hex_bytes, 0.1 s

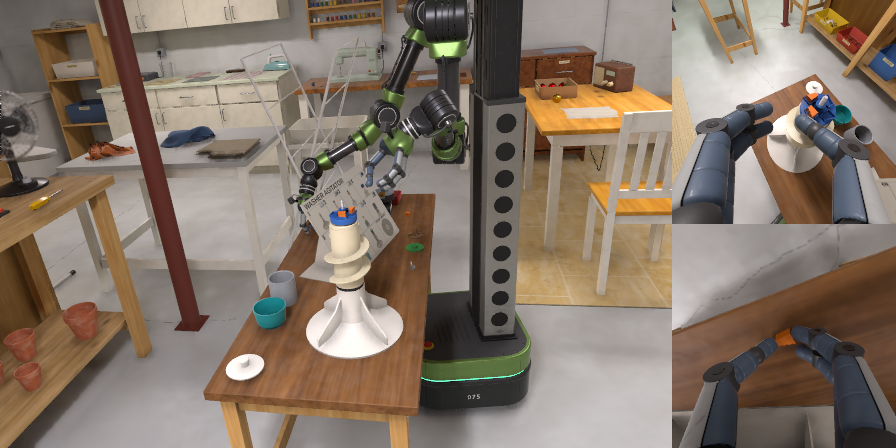R -183 831 1839, 0 100 0, 44 0 90, 18, tips 0 -16 146, 12 17 148, -12 20 146. L 58 430 1196, -53 64 -56, -71 4 71, 24, tips 0 21 146, 12 -20 146, -12 -19 146. Base. Camera 852, -4 41 91, 100 10 0

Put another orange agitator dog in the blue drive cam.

800800800800800800E118008008008007E87F7800800800800800800800800800CFE800800800800800800800800800800800800
